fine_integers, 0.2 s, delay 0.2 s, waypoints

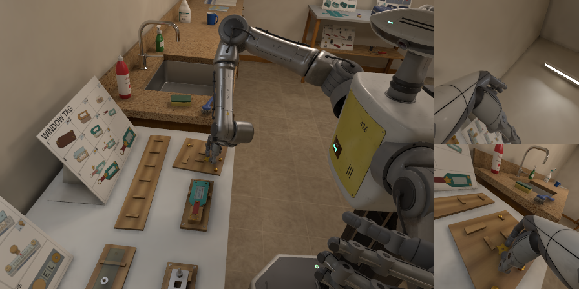R 498 -277 11, 24 8 -97, 33 -94 1, 3, tips 17 37 122, 19 66 124, 7 47 76, -11 44 68. L 341 427 491, 80 -60 4, -55 -75 -37, 104, tips 9 10 133, 25 -112 135, 7 -113 135, -11 -113 131. Base. Camera 508 642 765, -3 -80 -59, -100 -1 6
49828,-27733,1145,-30361,-5215,-3978,327,1739,3680,12234,1874,6571,12381,717,4684,7612,-1094,4395,6811,34093,42748,49144,17968,-10049,21140,10370,877,988,13310,2492,-11246,13485,652,-11255,13531,-1136,-11320,13130,0,0,0

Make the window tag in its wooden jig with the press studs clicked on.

49850,-27766,1684,-30273,-5174,-4078,0,1831,4264,11995,1883,6131,12214,719,4691,7103,-1092,4498,6305,34124,42796,49122,17965,-10064,21149,10370,877,986,13311,2492,-11249,13484,652,-11251,13532,-1136,-11320,13130,-9,-5,5
